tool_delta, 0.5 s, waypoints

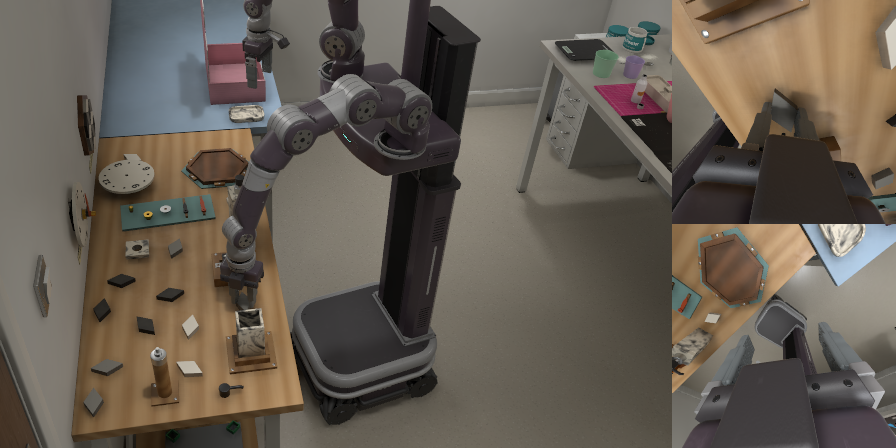R -180 1060 1929, 0 100 0, 34 0 94, 94. L -170 1315 1252, 1 100 0, -96 1 27, 35. Base. Camera 1336, 3 64 76, 100 -5 0

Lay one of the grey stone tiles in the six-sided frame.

R500500500 L498503480500500499492
